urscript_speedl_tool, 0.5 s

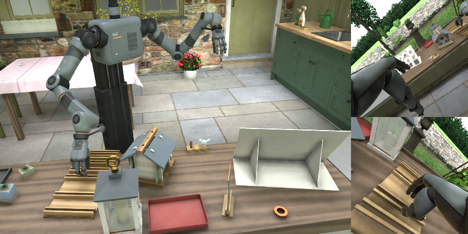R -423 755 941, -1 100 -1, -5 -1 -100, 35, tips 17 21 123, 26 73 125, 6 72 125, -13 40 66. L 241 435 1653, 3 98 -22, -10 22 97, 96, tips 17 13 122, 29 -106 123, 6 -107 125, -18 -107 121. Base. Camera 1640, -2 47 88, 100 3 0

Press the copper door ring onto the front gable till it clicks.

speedl(in_tool([0.001, -0.004, 0.069, 0.00, 0.00, 0.00]), a=5) # right
rq_move(160) # right
set_thumb([0.000, 0.000, 0.000]) # right
set_index([0.000, 0.000, 0.000]) # right
set_middle([0.000, 0.000, 0.000]) # right
set_ring([0.000, 0.000, 0.000]) # right
speedl(in_tool([0.000, 0.000, 0.000, 0.00, 0.00, 0.00]), a=5) # left
rq_move(0) # left
set_thumb([0.000, 0.000, 0.000]) # left
set_index([0.000, 0.000, 0.000]) # left
set_middle([0.000, 0.000, 0.000]) # left
set_ring([0.000, 0.000, 0.000]) # left
set_base([0.000, 0.000, 0.000])
